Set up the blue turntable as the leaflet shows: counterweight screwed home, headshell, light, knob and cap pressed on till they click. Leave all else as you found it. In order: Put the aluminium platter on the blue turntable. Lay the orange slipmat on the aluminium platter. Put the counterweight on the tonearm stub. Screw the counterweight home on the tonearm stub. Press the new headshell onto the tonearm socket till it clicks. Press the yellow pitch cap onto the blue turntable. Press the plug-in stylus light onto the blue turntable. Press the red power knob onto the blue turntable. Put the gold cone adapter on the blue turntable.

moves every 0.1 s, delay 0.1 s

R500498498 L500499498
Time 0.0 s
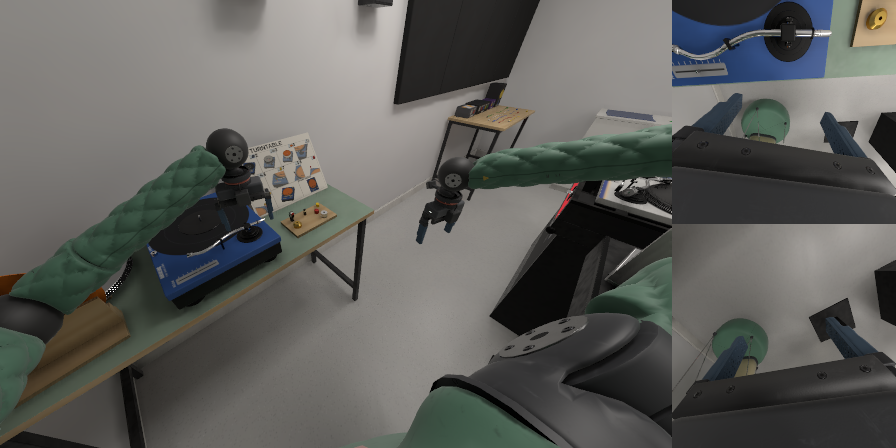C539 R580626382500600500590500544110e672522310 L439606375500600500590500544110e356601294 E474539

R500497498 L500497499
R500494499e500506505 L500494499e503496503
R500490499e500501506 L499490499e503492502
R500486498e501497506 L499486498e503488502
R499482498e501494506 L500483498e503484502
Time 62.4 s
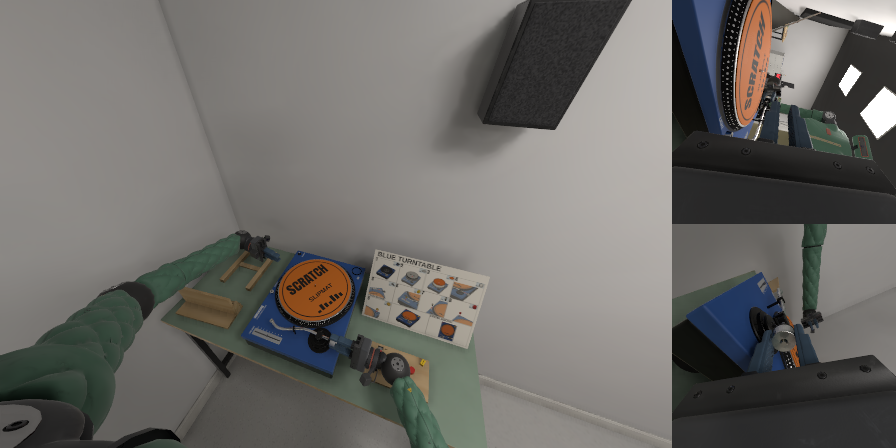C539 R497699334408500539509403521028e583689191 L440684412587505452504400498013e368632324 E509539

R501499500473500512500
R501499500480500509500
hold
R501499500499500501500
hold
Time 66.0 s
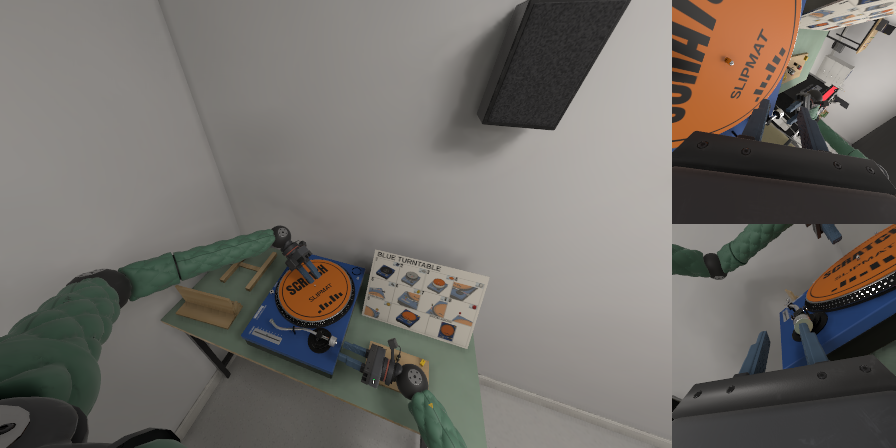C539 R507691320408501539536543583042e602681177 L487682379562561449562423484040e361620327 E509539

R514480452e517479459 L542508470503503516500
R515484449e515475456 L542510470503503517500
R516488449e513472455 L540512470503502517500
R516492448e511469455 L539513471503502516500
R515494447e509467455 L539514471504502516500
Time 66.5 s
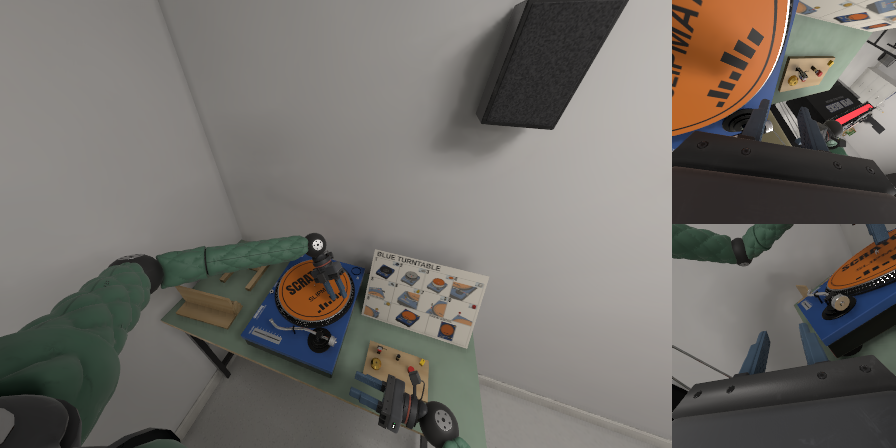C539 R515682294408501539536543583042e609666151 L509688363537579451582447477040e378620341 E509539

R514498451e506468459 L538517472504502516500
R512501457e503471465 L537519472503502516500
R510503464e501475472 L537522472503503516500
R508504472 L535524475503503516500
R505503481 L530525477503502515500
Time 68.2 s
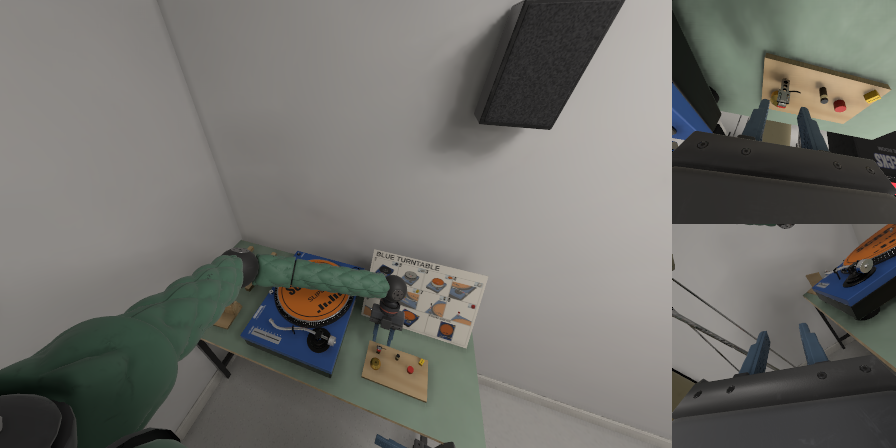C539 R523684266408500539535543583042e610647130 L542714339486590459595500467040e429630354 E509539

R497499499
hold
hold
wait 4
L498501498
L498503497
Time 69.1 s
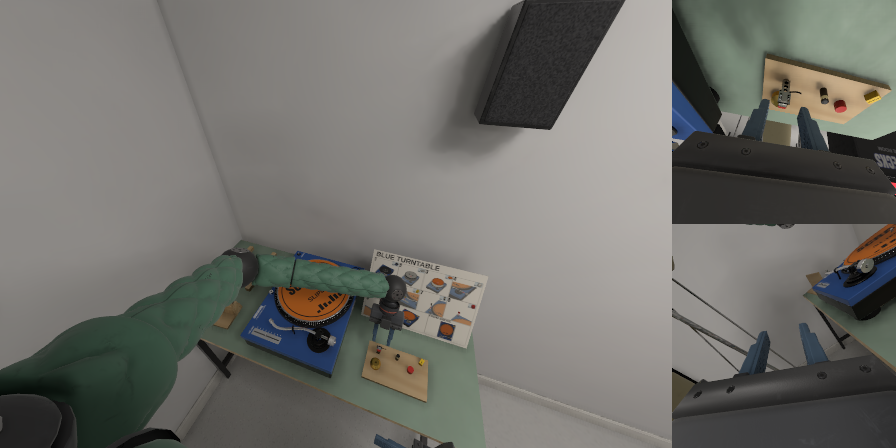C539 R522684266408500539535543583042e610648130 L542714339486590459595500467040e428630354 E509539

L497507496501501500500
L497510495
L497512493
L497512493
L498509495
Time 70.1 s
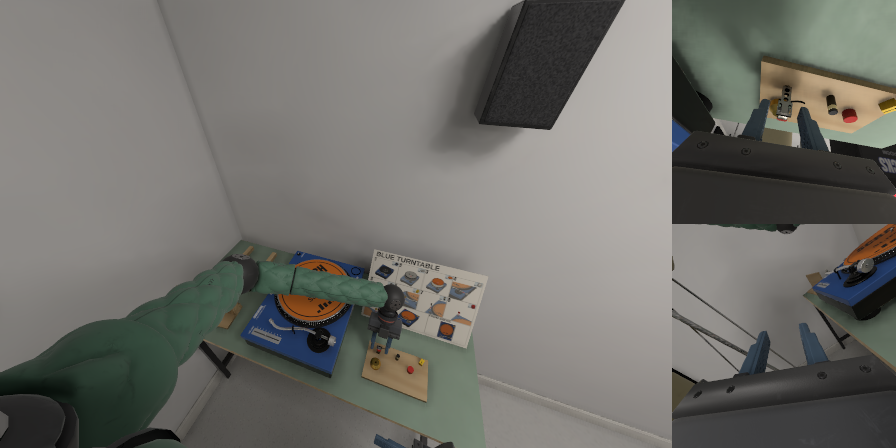C539 R522684266408500539535543583042e610648130 L540722336486591460594500467040e428634351 E509539

hold
hold
hold
hold
hold
L499493499
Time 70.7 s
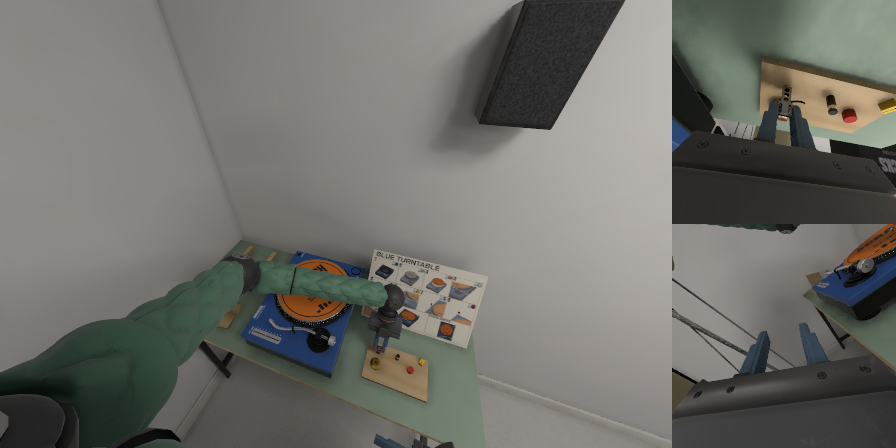C539 R522684266408500539535543583042e610648130 L540722336486591460594500466018e428634351 E509539

L499487499
L499482499
L498480499e498490507
L497480500500501499500
L496482501501502498500
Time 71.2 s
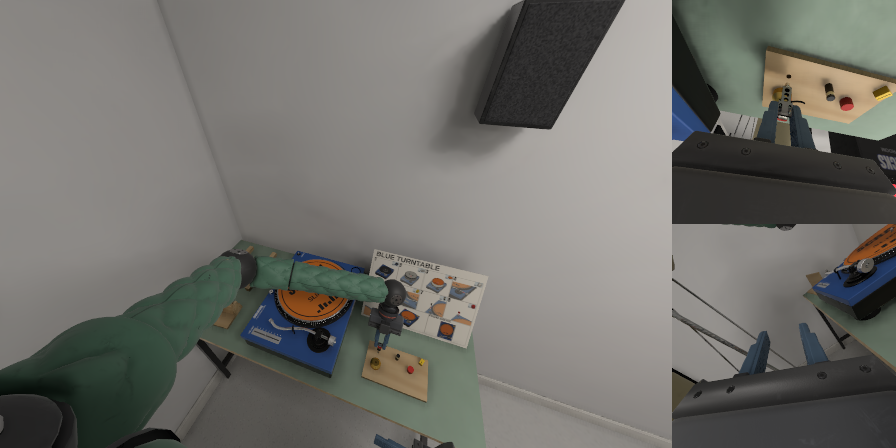C539 R522684266408500539535543583042e610647130 L540713336486591460594500466018e426629354 E509539

L493485501501503496500
L490486501501505494500
L486485504502508491500
L482482505502510489500
L477481506502510488500
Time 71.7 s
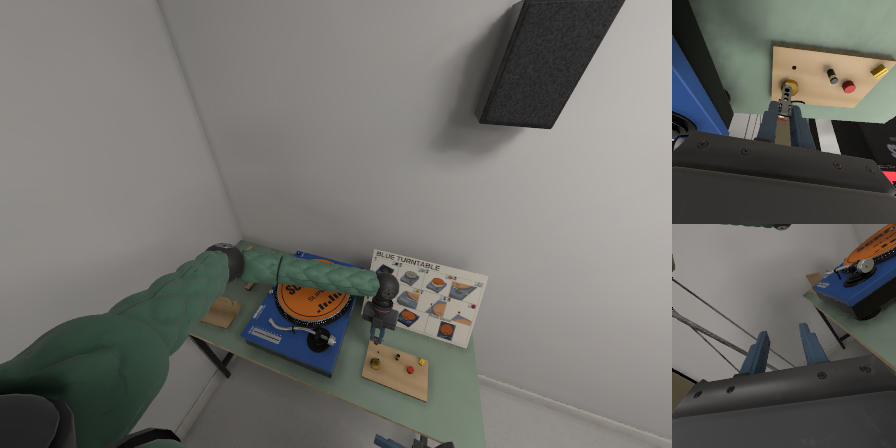C539 R522684266408500539535543583042e610647130 L534705338494593465588488454018e414625354 E509539

L475482507502511487500
L473484507502512486500
L473485507503512487500e459487492
L472486507503512487500e458486490
L471487507502512486500e457487487
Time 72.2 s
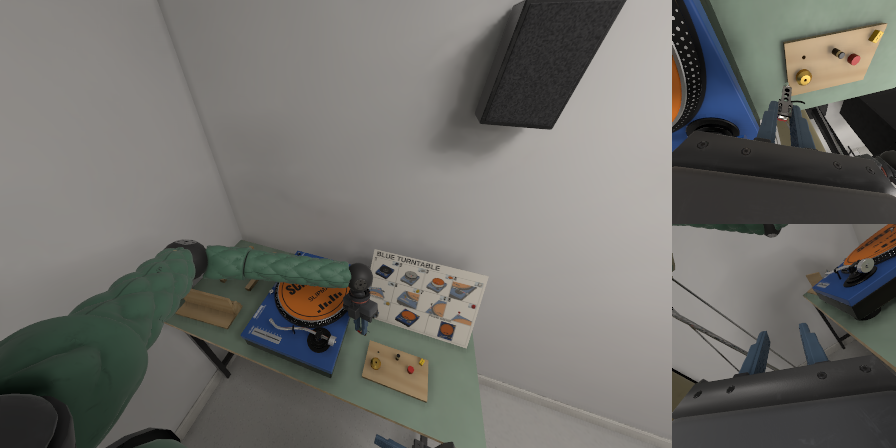C539 R523684266408500539535543583042e611647130 L520697342511595469571471435018e392618350 E509539

L470489507502512486500
L470490507503511487500
L470491507503511487500
L471491507502512486500
L470492508502512486500
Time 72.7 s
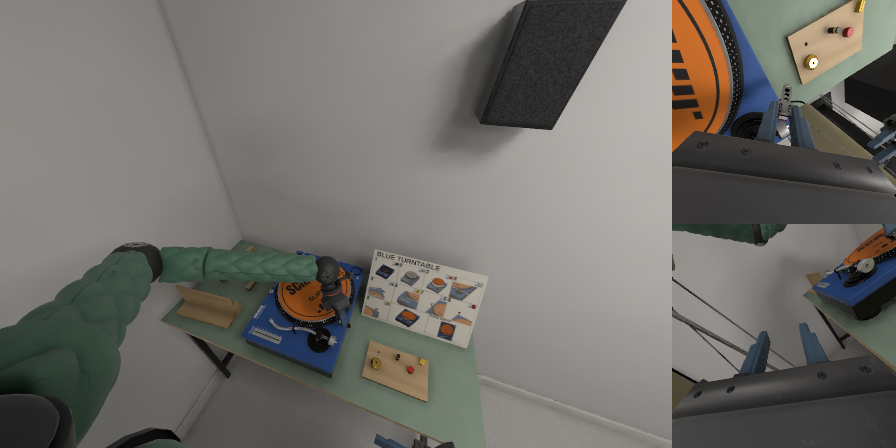C539 R523684267408500539535543583042e611647130 L504691347528591469544459420018e369612339 E509539

L470492507503512487500
L470493507503512487500e468488479
L470494507503512486500e470489478
L470494507503512486500e471491477
L470494506503512486500e475493478
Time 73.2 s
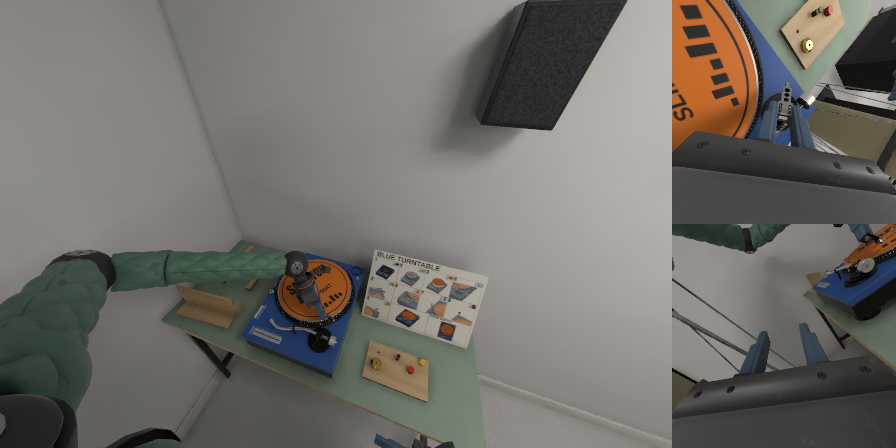C539 R523684267408500539535543583042e611648131 L487688351544583466514456411018e351607327 E509539

L470495506502512487500
L470495507502512487500
L470496506503512486500
L470497506503512486500
L470497505503512487500
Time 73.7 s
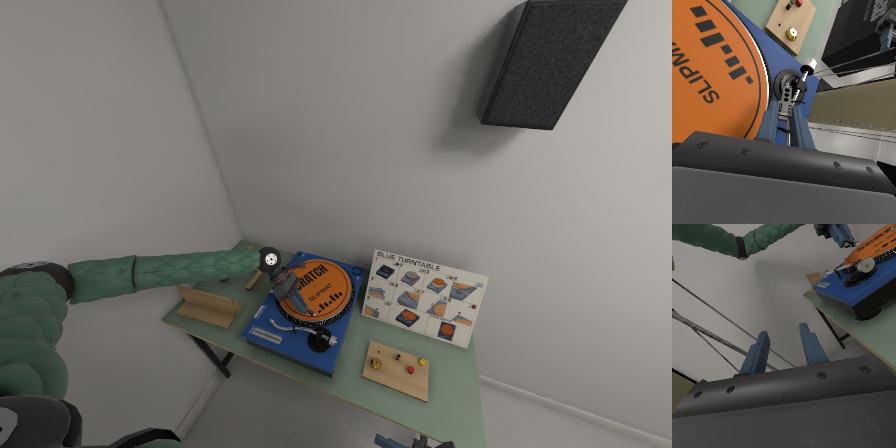C539 R523684267408500539535543583042e612648131 L470687355556572458482461410018e340604315 E509539

L469498506503512487500
L470499506503512486500e492498490
L470500506503512486500
L470500506503512487500
L469502505503512487500
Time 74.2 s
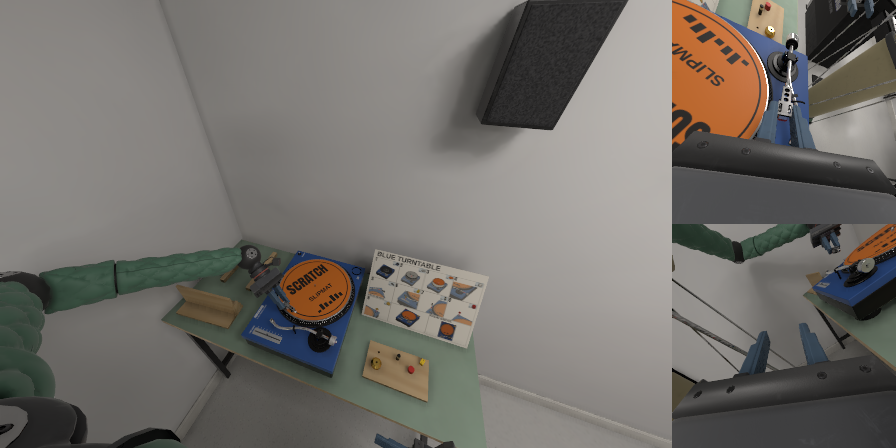C539 R523684267408500539535543583042e612648131 L453687359562559448453475415018e335603308 E509539

L469504505503512486500
L470505505502512486500
L473506504502511488500
L477507504503510490500e505506503
L482507503502508491500e506505505
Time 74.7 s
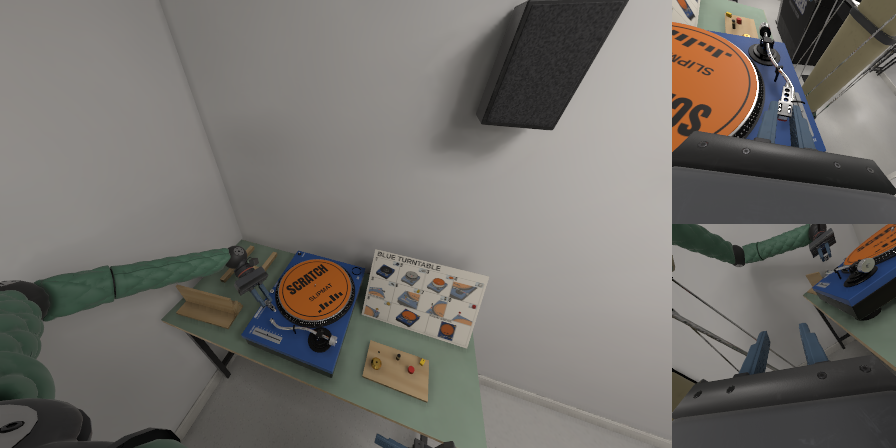C539 R523684267408500539535543583042e612648131 L437690362563546437432493427018e336607307 E509539

L486506502502507493500
R501500499 L491505500501505495500
L495503499501503497500
L498500499
hold
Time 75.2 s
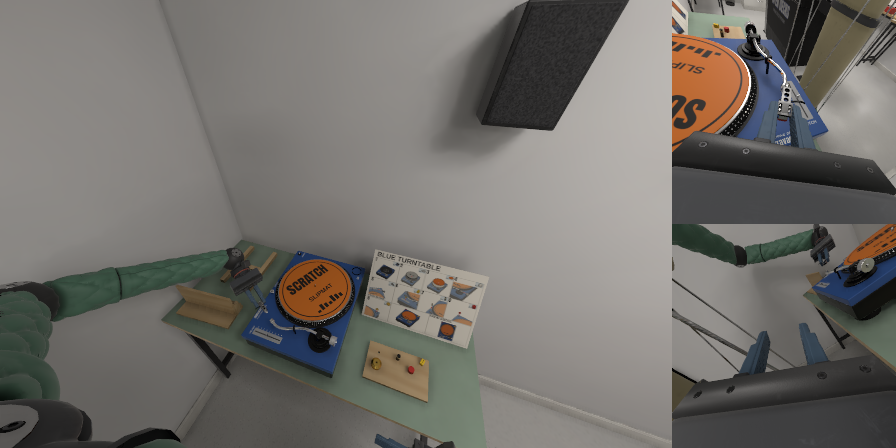C539 R523684267408500539535543583042e612648131 L432693363561542433426500432018e338609308 E509539

hold
L501499499
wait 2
L502498499
hold
L502498498
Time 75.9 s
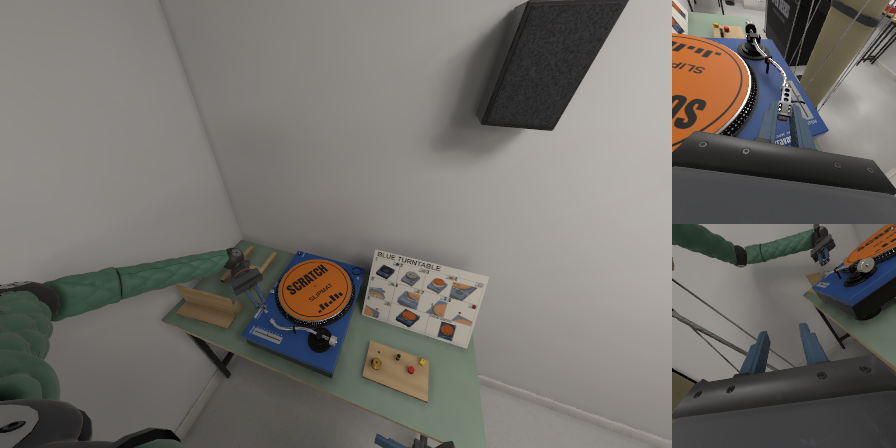C539 R523684267408500539535543583042e612648131 L432693363561542433426500432018e338609308 E509539

hold
hold
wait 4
L501501499
L502504498
L503507498
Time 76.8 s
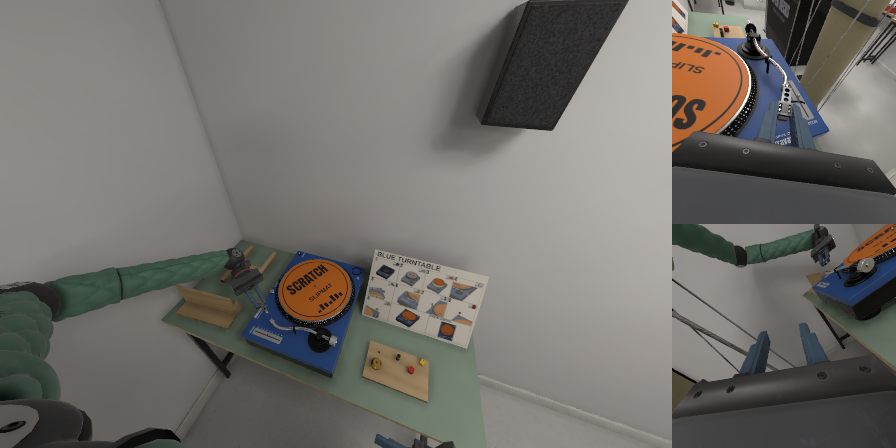C539 R523684267408500539535543583042e612648131 L433695363561542433426500432018e338610308 E509539

L503510497
L504511496
L505509496
L505505495
L505502494
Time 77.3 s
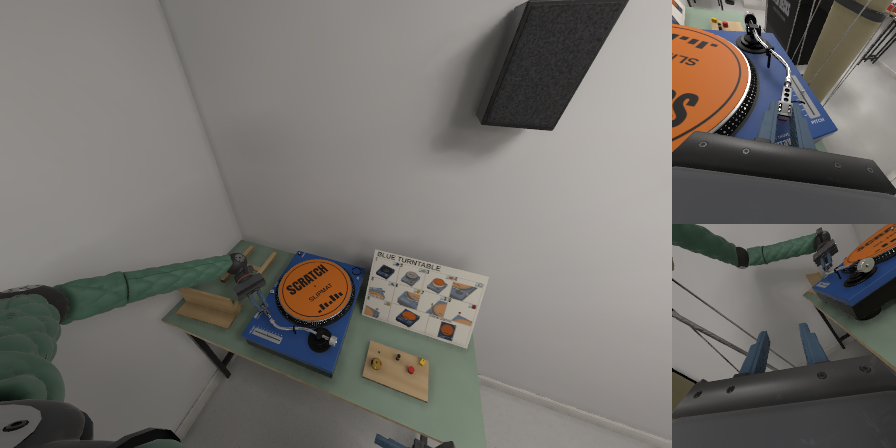C539 R523684267408500539535543583042e612648131 L435700362561542433426500432018e340613308 E509539

L505500494
L504499495
L504498496
L504498496
hold
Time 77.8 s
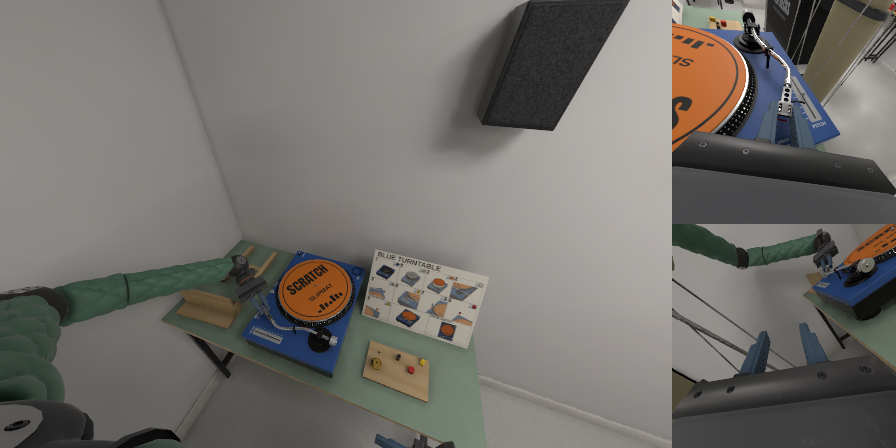C539 R523684267408500539535543583042e612648131 L436701360561542433426500433018e340613308 E509539

hold
L501498499
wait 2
L502498498
L504498496
L505498495
L507498492
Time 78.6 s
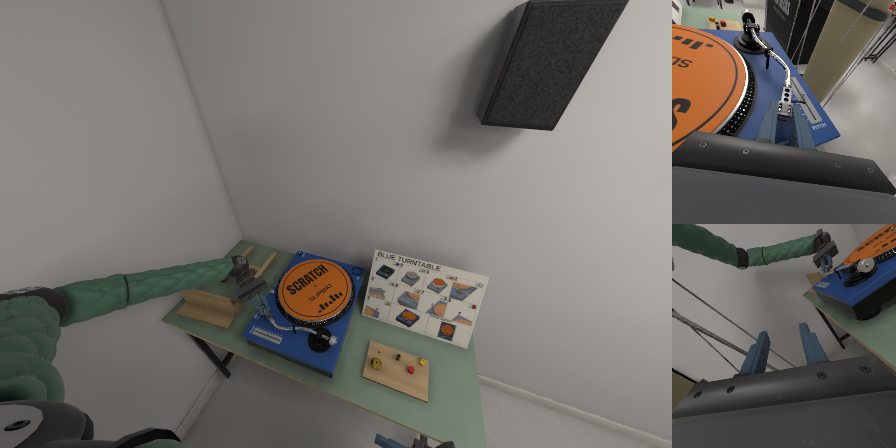C539 R523684267408500539535543583042e612648131 L436701359561543433426500432018e340613307 E509539

L509498491
L509498490
L510498490
hold
hold
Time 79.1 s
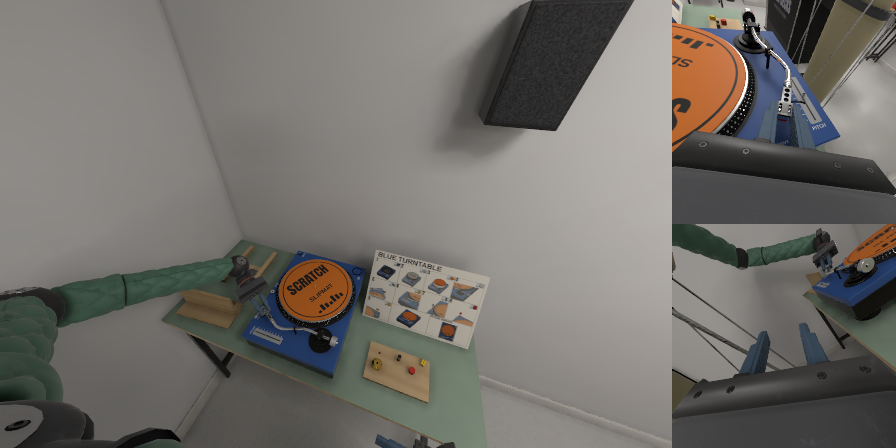C539 R524684266408500539535543583042e613647129 L437700358561543434426500432018e340613306 E509539

hold
L508498492
L507498493
L505498495
L503498498
L502498499e504501506
L501498500
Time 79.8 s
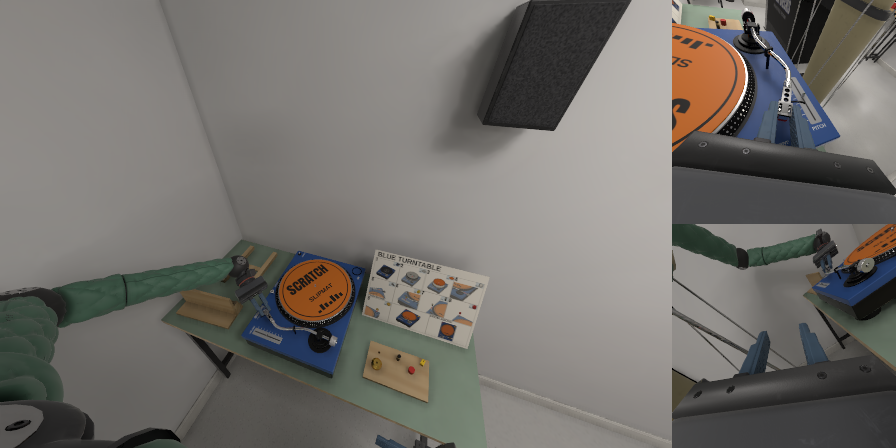C539 R524684266408500539535543583042e612647130 L437701359561543434426500432018e340613307 E509539

hold
hold
L501498500500500500516
hold
L501498499
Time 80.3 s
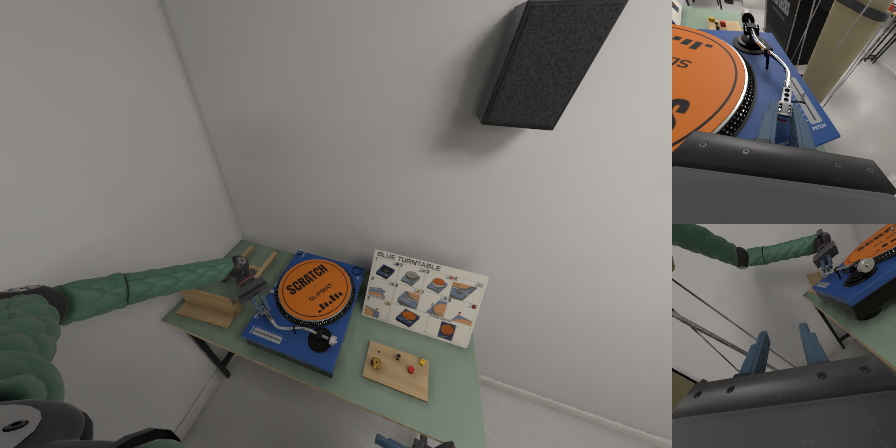C539 R523684267408500539535543583042e612648131 L437700360561542433426500433033e340613308 E509539

L500498499
L497496502
L495494505
L493493508
L492492510
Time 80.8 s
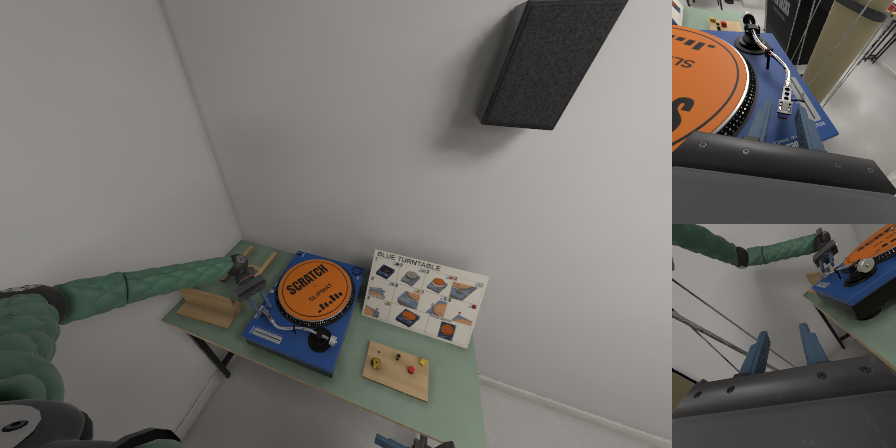C539 R523684267408500539535543583042e612648131 L434699362561542433426500433034e340612308 E509539

L495490508501501500500
L501488503502502500504
L510486498504504500500
L519484494505506500500
L529482491507508500500
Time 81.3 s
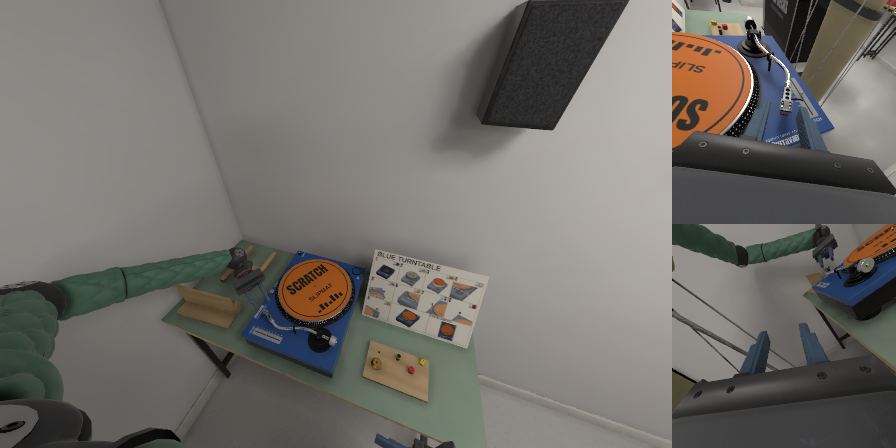C539 R523684267408500539535543583042e612648131 L436694364558545432423503436038e340610310 E509539

L536481489509510500500e507497512
L541482487510511500500e510498515
L546484486511512500500e514503517
L551487485512512500500e519507520
L551490485511512499500e522509521
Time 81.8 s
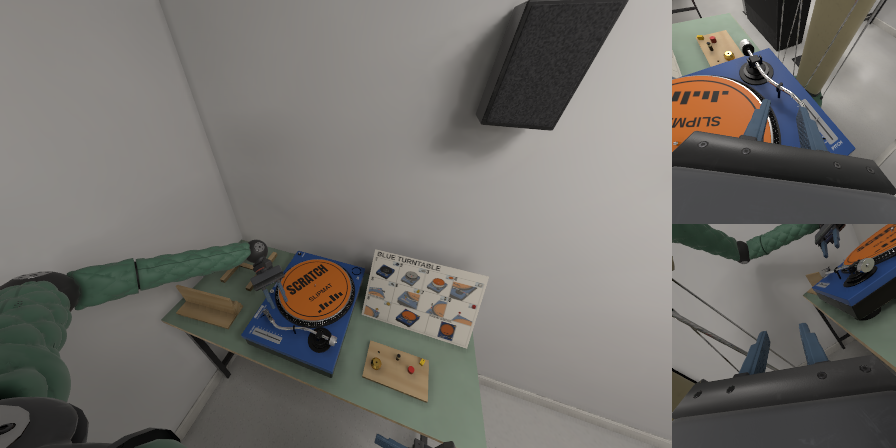C539 R523684267408500539535543583042e612648131 L457685358544558431412513455038e346610318 E509539

L551493485511512499500e526510523
L551496485511512500500e529511524
L551497486512512500500e533512525
L552499485512512500500e536513526
L552501485511512500500e539513526
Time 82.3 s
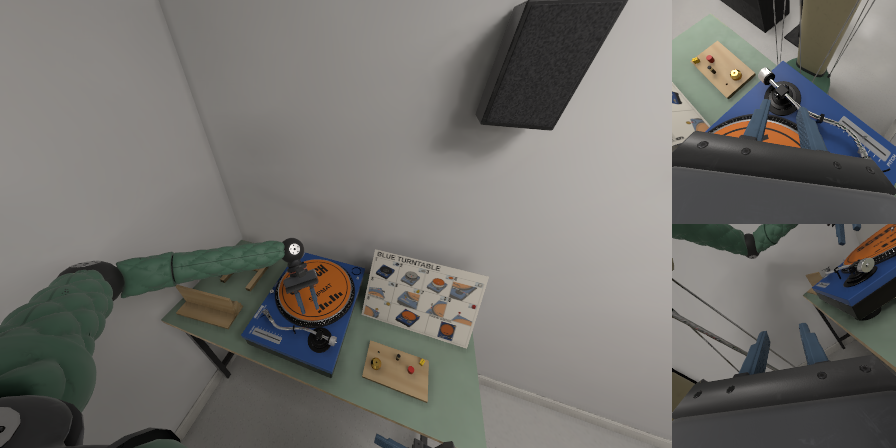C539 R523684267408500539535543583042e611648131 L485683350529572437404521480038e361617331 E509539

L554503485512513499500e544513527
L552504486512512499500
L551505487512512500500
L552507486512512500500
L550509487511512500500
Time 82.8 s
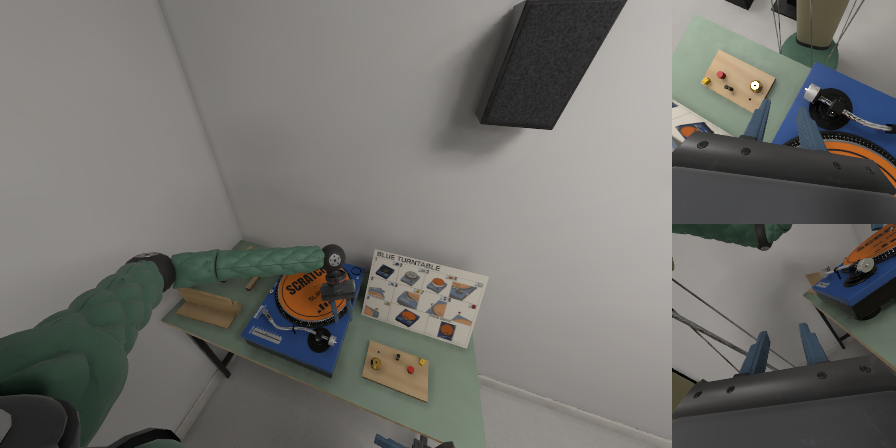C539 R523684267408500539535543583042e611648130 L514686343515585449403523509038e387624344 E509539

L550510487511512499500e554507520
L550511487512512499500
L550513487512512500500
L549515487512512500500
L549518488512512499500
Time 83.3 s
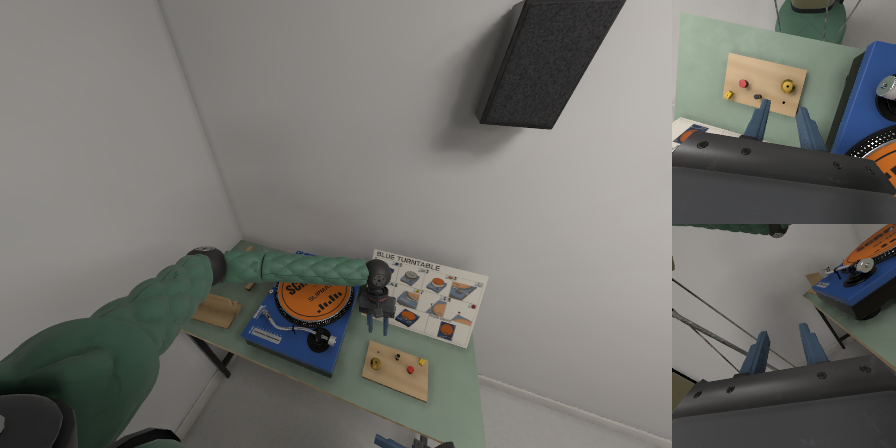C539 R522684267408500539535543583042e611647130 L542693336505594466408518536038e417628353 E509539

L547521488512512499500
L544524489512512499500
L543527490512513499500
L538528492511512499500
L532527493510510499500
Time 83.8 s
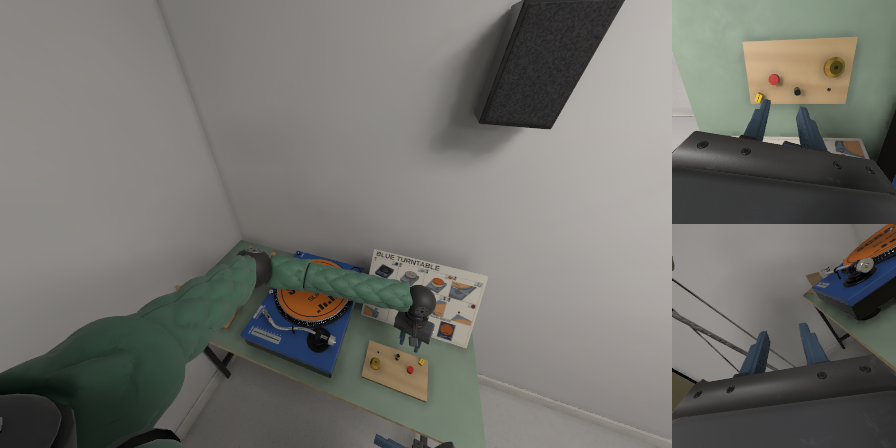C539 R522684267408500539535543583042e610648131 L567707330500599487420508560038e446632353 E509539

L524523494508508499500
L517519495506506500500
L510513497505504500500
L505508498503503499500
L501503500
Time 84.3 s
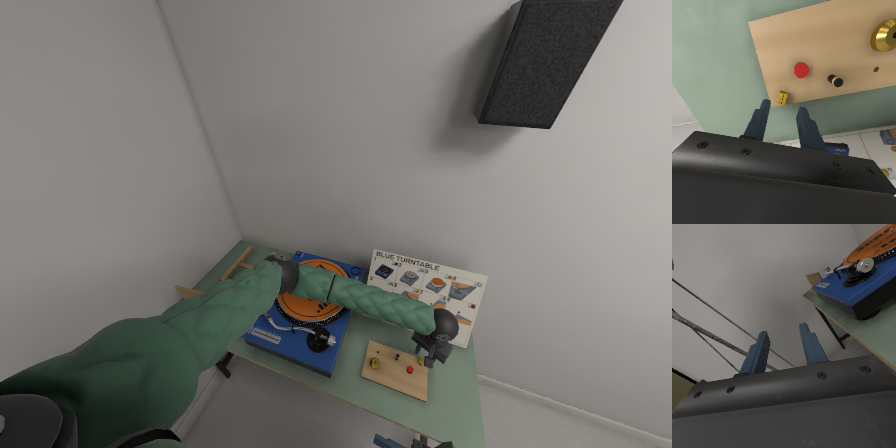C539 R521684267408500539535543583042e609648131 L578718328499600499428500570038e458634351 E509539

hold
hold
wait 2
L498498499
hold
hold
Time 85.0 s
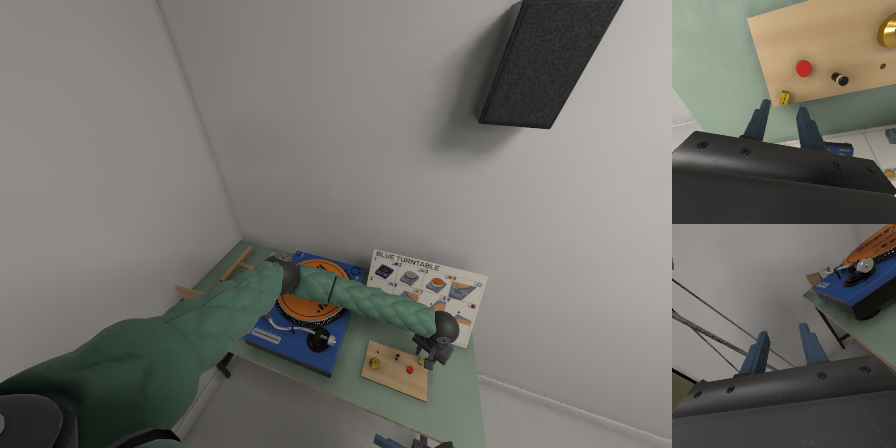C539 R522684267408500539535543583042e610648131 L578719328500600500429500570038e458634351 E509539

hold
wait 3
L499502500
L498506500
L498511499
L499514499
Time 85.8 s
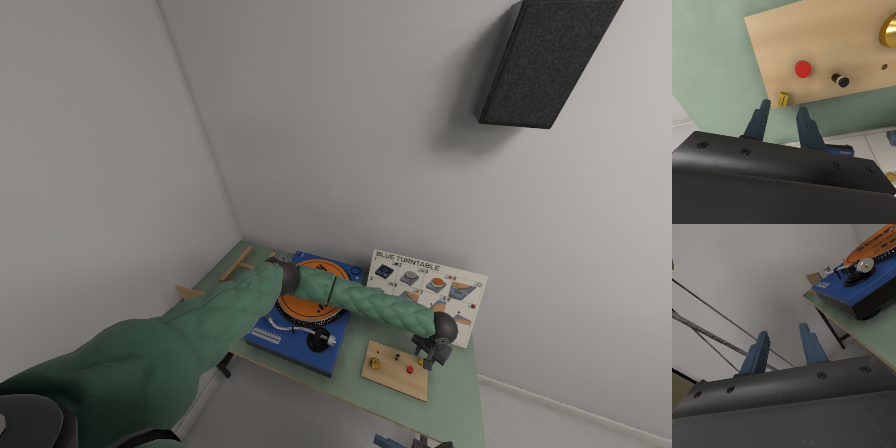C539 R522684267408500539535543583042e610648131 L578722329500600500429500570038e458635350 E509539

L499516500
L499515500501500500500
L499511499
L500506499
hold
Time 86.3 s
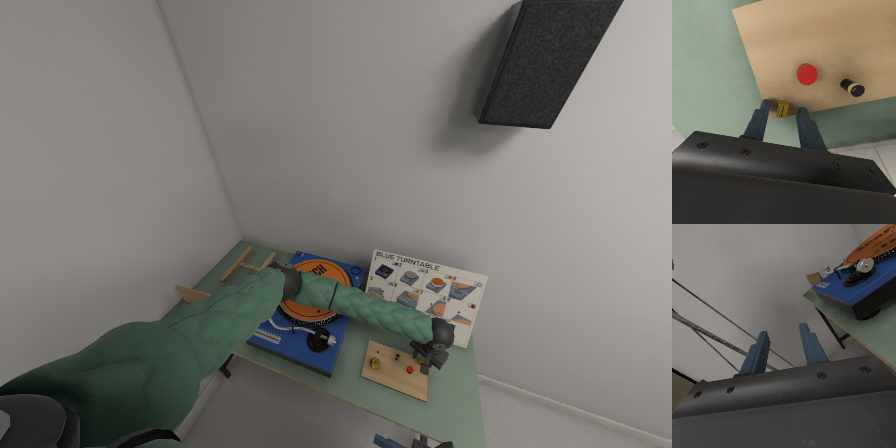C539 R522684267408500539535543583042e610648131 L578730329500600500429499570038e459638348 E509539

L499500499
L499499500500500500462
hold
L499498499
hold
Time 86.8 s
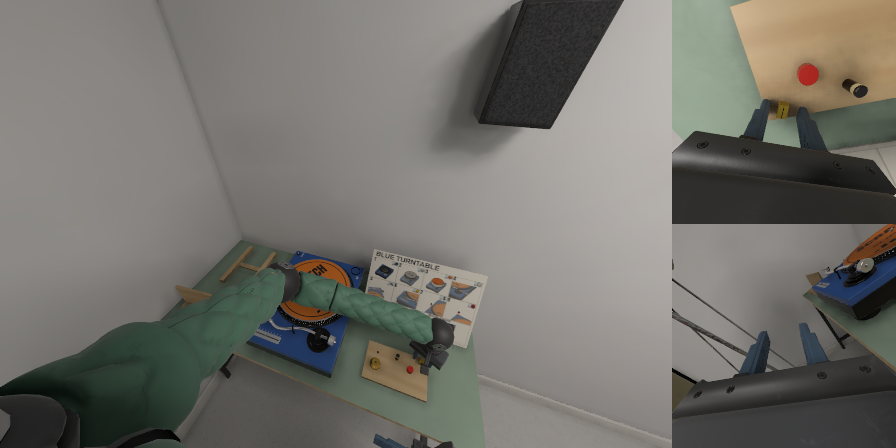C539 R522684267408500539535543583042e610648131 L578730329500600500429499570038e459638348 E509539

hold
hold
hold
hold
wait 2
L499494499
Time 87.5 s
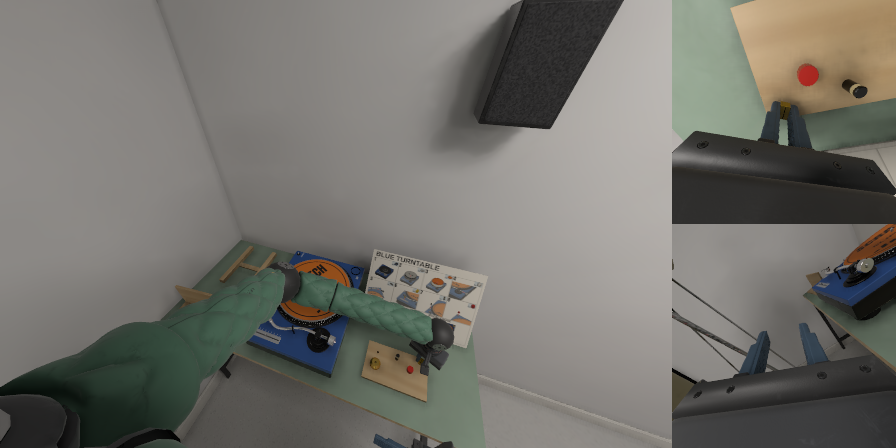C539 R522684267408500539535543583042e610648131 L578730329500600500429499570012e459638348 E509539

L499490499
L499486500
L499484500
L496483497
L493484494500499500500
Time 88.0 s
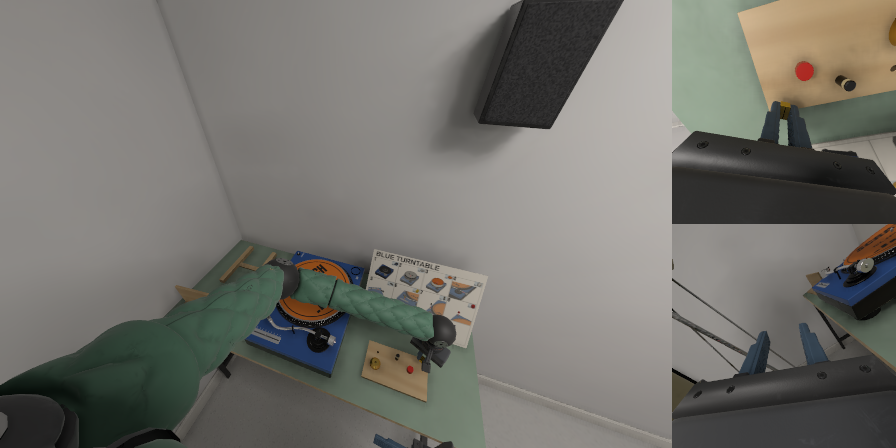C539 R522684267408500539535543583042e610648131 L577723328500600500429499570012e458635350 E509539

L487485491500498500500
L480484488500498500500
L472482485500498500500
L465479482500497500500
L459477483500496500500
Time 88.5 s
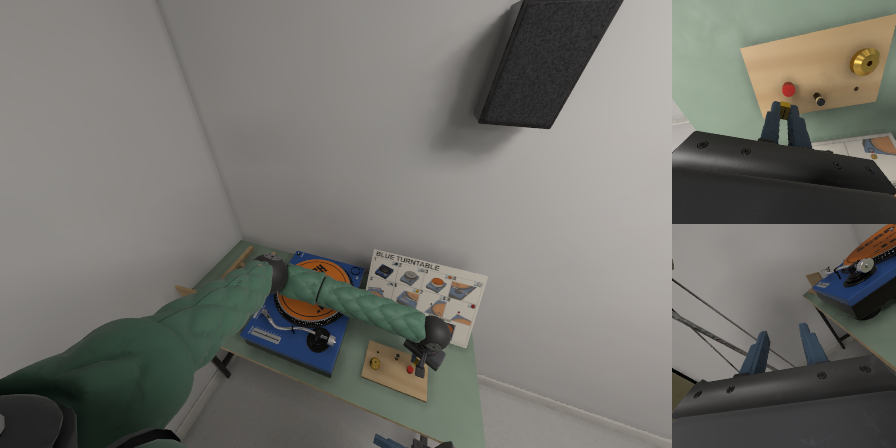C539 R522684267408500539535543583042e610648131 L565714321500600501426500567012e446634352 E509539

L453477484499495500500
L450479486499495500500
L448481488500496501500
L446482491500496501500
L446484494500495500500
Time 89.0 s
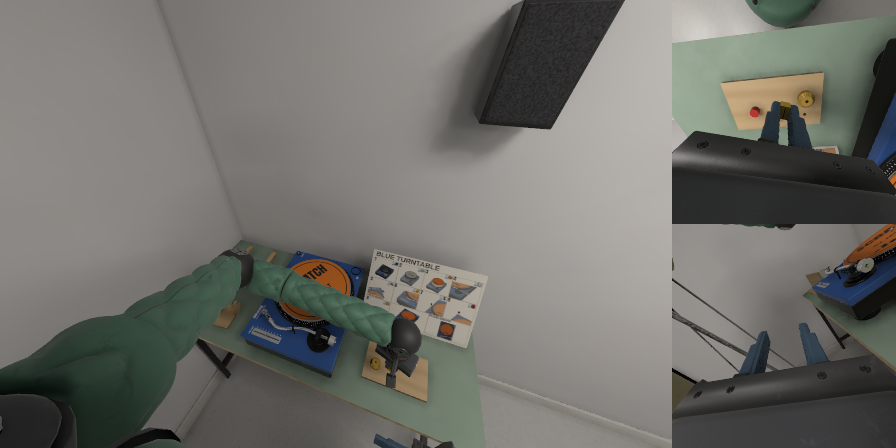C539 R522684267408500539535543583042e610648131 L539703315500600501420500560012e421629353 E509539

L447487496499495500500
L446488497499496501500
L445489499500496501500
L445490501500496500500
L444492503500496500500
